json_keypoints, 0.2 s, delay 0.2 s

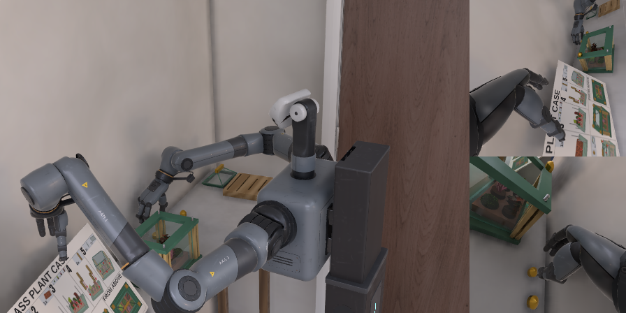R 599 -42 80, 10 -2 -100, 27 96 1, 36, tips 17 21 123, 26 73 124, 6 73 124, -13 40 66. L 450 499 334, 1 -1 -100, -76 64 -1, 96, tips 17 13 122, 29 -106 123, 6 -107 125, -18 -107 121. Camera -452 1289 1015, 44 -81 -39, -88 -47 -3
{"right": {"points": [588.0, -39.8, 199.5, 592.0, -68.8, 79.8, 606.9, -14.5, 80.4], "thumb": [17.0, 20.6, 123.3], "index": [25.9, 73.4, 124.5], "middle": [5.6, 73.4, 124.2], "ring": [-13.1, 40.1, 66.5]}, "left": {"points": [449.1, 499.8, 453.9, 405.7, 536.5, 333.4, 494.4, 461.7, 334.5], "thumb": [16.9, 12.7, 121.9], "index": [29.1, -106.0, 123.5], "middle": [5.6, -106.9, 124.6], "ring": [-18.0, -107.0, 121.0]}}

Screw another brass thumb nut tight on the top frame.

{"right": {"points": [595.5, -52.1, 178.0, 600.4, -81.4, 58.4, 615.1, -27.0, 58.9], "thumb": [16.6, 19.9, 123.0], "index": [26.1, 73.9, 124.7], "middle": [5.6, 74.2, 124.7], "ring": [-13.1, 40.1, 66.6]}, "left": {"points": [449.2, 500.1, 453.6, 405.7, 536.8, 333.1, 494.4, 462.0, 334.2]}}
